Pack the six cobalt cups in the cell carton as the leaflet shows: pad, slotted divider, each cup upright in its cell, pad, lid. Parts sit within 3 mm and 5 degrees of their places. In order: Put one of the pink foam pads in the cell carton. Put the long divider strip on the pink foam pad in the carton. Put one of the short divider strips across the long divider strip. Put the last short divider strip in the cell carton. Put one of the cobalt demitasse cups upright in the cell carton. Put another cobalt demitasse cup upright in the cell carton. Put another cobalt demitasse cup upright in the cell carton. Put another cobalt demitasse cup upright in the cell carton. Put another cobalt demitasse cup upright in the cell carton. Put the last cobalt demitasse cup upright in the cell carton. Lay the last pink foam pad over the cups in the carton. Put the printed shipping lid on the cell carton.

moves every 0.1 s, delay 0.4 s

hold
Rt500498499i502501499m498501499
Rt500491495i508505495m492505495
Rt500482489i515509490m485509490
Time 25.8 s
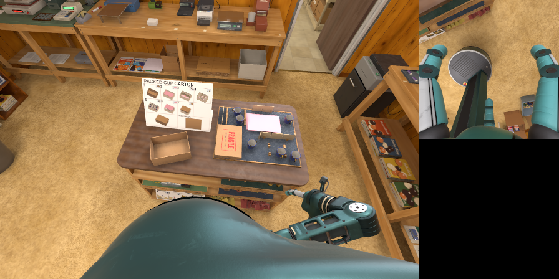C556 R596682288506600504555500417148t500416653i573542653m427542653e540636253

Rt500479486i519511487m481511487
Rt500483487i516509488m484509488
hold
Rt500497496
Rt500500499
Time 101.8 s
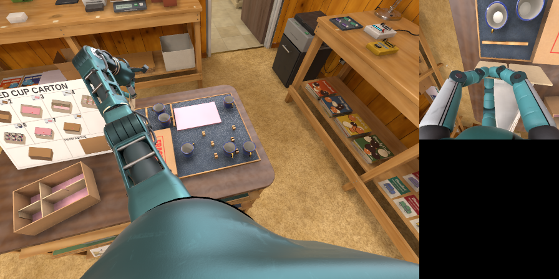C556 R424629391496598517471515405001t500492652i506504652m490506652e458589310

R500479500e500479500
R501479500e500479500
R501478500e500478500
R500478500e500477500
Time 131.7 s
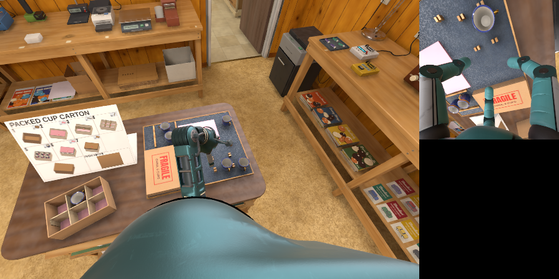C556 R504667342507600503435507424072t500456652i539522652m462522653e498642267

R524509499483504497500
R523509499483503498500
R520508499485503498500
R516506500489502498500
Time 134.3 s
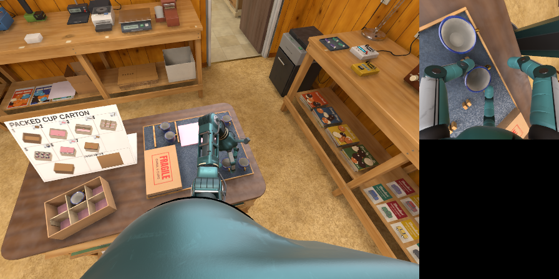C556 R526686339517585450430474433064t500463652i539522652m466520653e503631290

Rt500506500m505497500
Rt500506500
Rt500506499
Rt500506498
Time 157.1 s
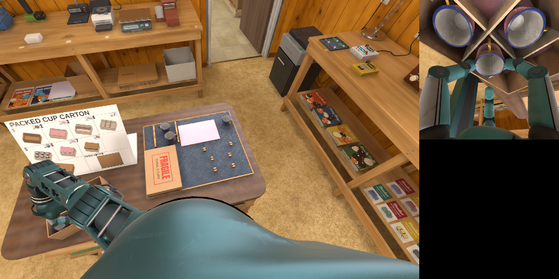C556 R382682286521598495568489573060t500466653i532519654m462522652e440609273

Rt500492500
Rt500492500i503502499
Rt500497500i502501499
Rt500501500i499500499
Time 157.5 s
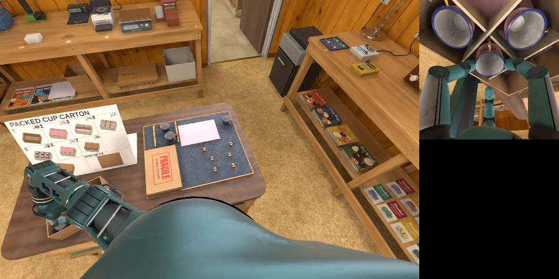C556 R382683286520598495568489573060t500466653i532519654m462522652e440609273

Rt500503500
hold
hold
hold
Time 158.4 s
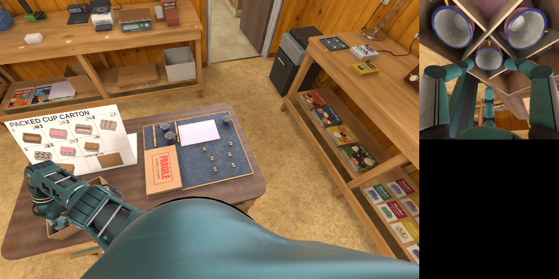C556 R382682286520598495568489573065t500461653i534520652m462522652e440609273

R514485523507510514500
R515486524507510514500
R515486524507510514500
R515487524507511514500
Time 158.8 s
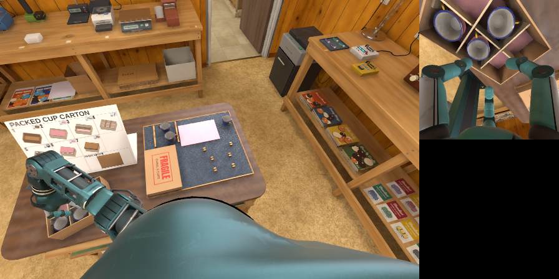C556 R385671292507600500575495566067t500458653i536521652m463521653e449620272

R516487525506511514500
R517487526506511514500
R518487527506512514500
R519488528506512513500
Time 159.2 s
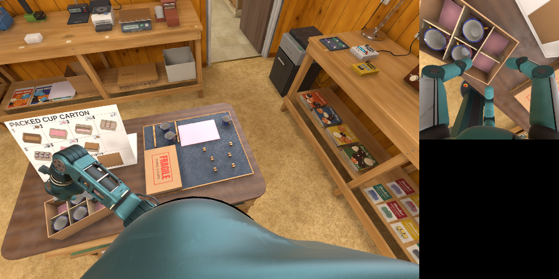C556 R391665303486598511584506554067t500458653i536521652m463521653e463630270

R520488528506512513500
R521487529506513513500
R522487531505514512500
R525487534504514511500
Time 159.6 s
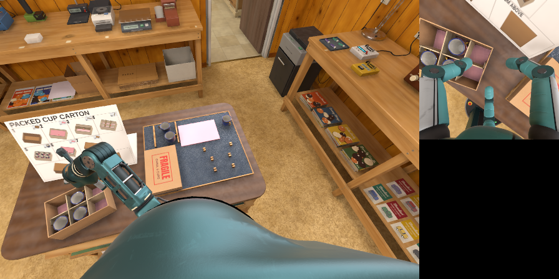C556 R398659315469592523590521540067t500458653i536521652m463521653e474637268

R527486536503515510500
R529485538500517506500
R530485538496518502500
R530486537493517499500
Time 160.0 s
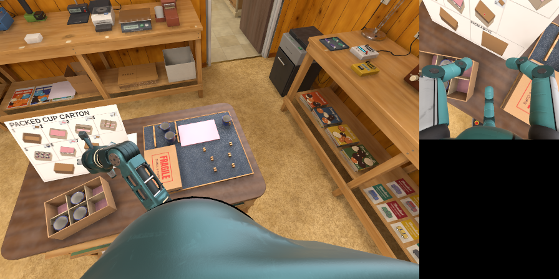C556 R407653328458583537591535524067t500458653i536521652m463521653e483640265

R529487535491516496500
R528488533490515495500
R527489531489515495500
R526489529489515494500
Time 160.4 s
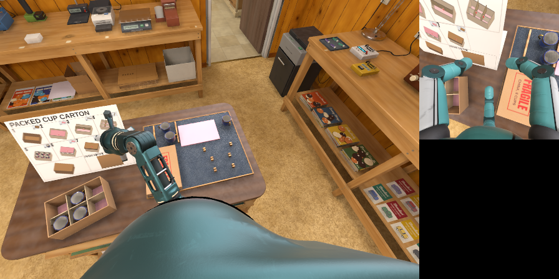C556 R420646345462581545591542500067t500458653i536521652m463521653e487640268

R526490528489514494500
R527491527489514494500
R526492526488514494500
R526493525488513495500
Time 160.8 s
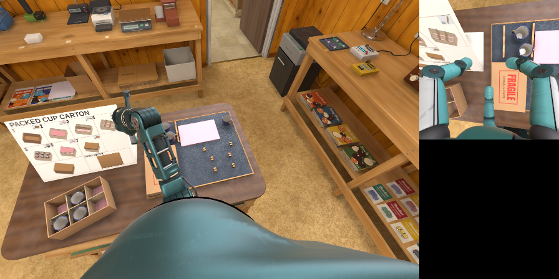C556 R432642359478590538590534473067t500458653i536521652m463521653e484634281

R526494525488513495500
R526495525488513495500
R526495523488513495500
R522496519490511496500
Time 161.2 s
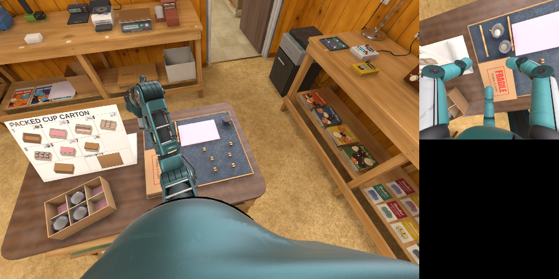C556 R443639369491596527585521452067t500458653i536521652m463521653e482625295

R517497515493508497500
R510498508496505498500
hold
hold
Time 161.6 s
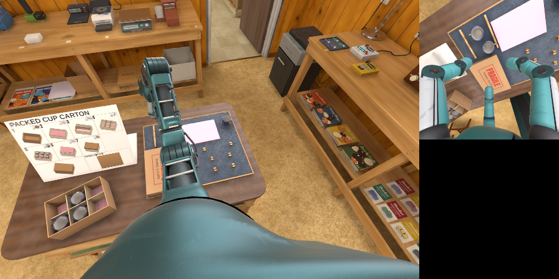C556 R456636380503600507574503432067t500458653i536521652m463521653e483612307

hold
hold
R500503500
R500508500e500508500
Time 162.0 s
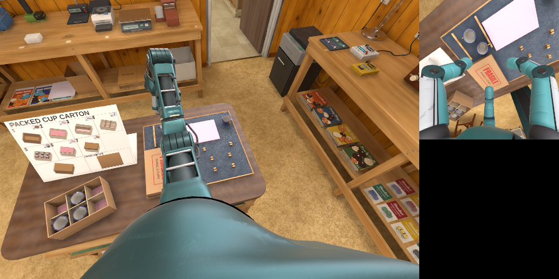C556 R459636383505600501569497428067t500458653i536521652m463521653e484606312

R500514500e500515500
R500520500e500520500
R500524501e500522499
R500526500e500523499
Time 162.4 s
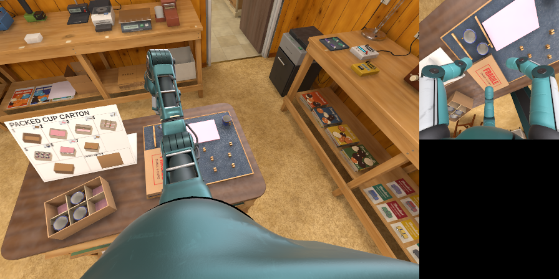C556 R459636383505600501569497428067t500458653i536521652m463521653e484607312

R500523500e500522499
R500520500e500521500
R500521500e500522500
R500522500e500522500
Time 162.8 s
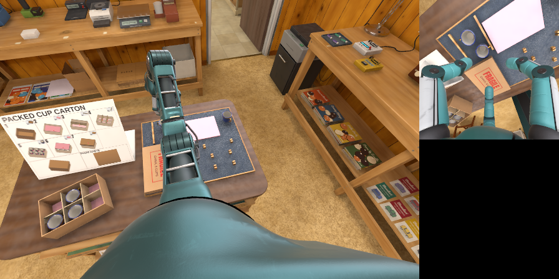C556 R459637383505600501569497428067t500458653i536521652m463521653e484607312

R500522500e500522500
R500521500e500521500
R500520500e500521500
R500520500e500521500
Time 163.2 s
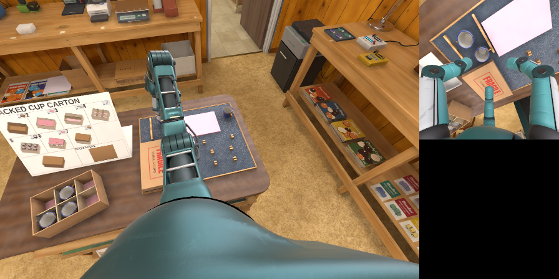C556 R459638383505600501569497428067t500458653i536521652m463521653e484606312

R500521500e500521500
R500521500e500521500
R500521500e500521500
R500519500e500521500
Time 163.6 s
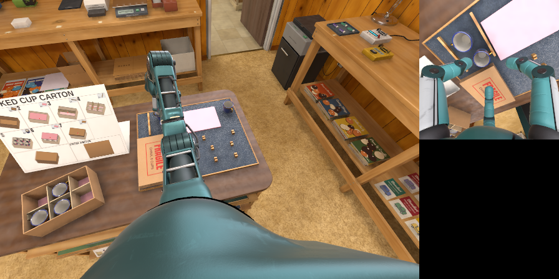C556 R459638383505600501569497428067t500458653i536521652m463521653e484607312

R500515500e499519501
R500509500e499512501
hold
hold
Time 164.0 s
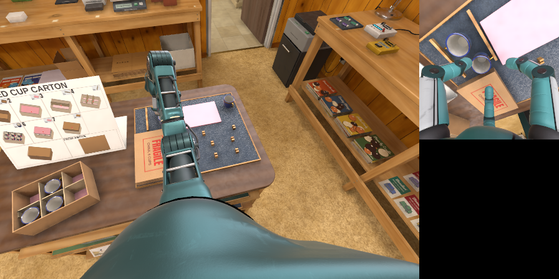C556 R459638383505600501569497428067t500458653i536521652m463521653e484606312

hold
hold
R500512499500499500500
R500522498
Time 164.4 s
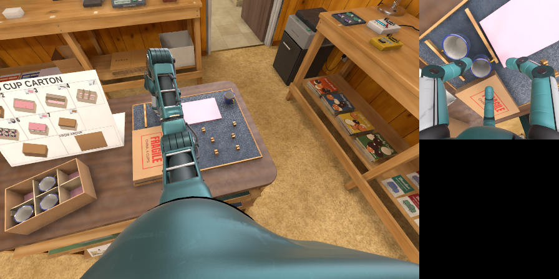C556 R459636383505600501569497428067t500458653i536521652m463521653e484606312

R500522498500499500500
R500515499
R500511500
R500509500
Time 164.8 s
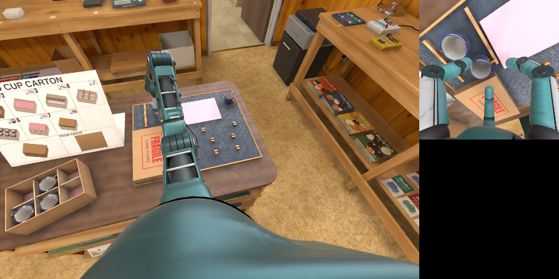C556 R459639383505600501570497429067t500458653i536521652m463521653e484607312

R500505500
hold
hold
Rt500507500m505497500
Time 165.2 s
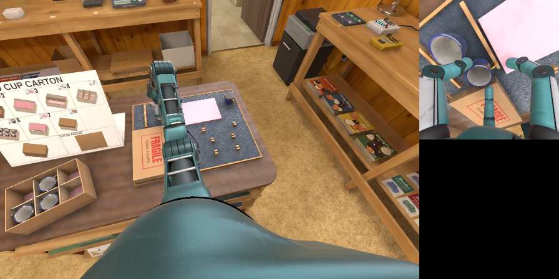C556 R459646382505600501570497429067t500458653i536521652m463521653e485610310

Rm505497501
hold
Rm505497501
Rt500502500m506497500
Rt500503499m506496499
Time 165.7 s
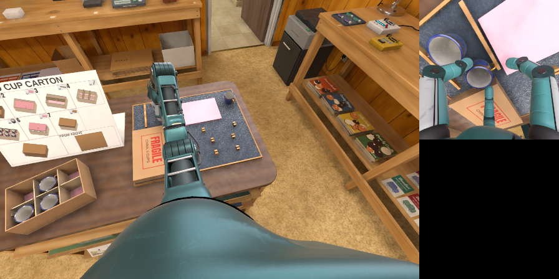C556 R459646382505600501570497429066t500459653i536521652m464521653e485611309

Rt500504499
Rt500506499
Rt500506498
Rt500507498
